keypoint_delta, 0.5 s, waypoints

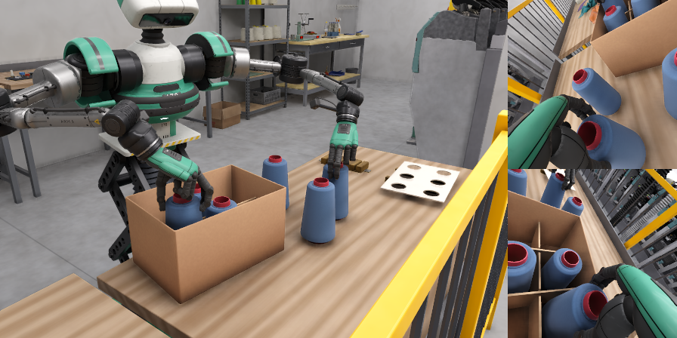R -149 394 792, 0 100 0, 100 0 7, 68, tips 15 4 125, 24 87 125, 6 87 125, -10 43 55, -22 42 51. L 241 443 1124, 0 100 0, 30 0 95, 70, tips 15 -5 125, 24 -90 126, 6 -90 125, -10 -40 65, -21 -39 59. Base. Camera 597, 0 37 93, 100 0 0

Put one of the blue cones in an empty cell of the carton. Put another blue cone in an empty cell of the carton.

R500545502515501501485501498t501527498i499487500m500486498r500500500l501500500 L500500500495501483506501516t501472497i499514500m500516498r500500494l500500495 B500500500
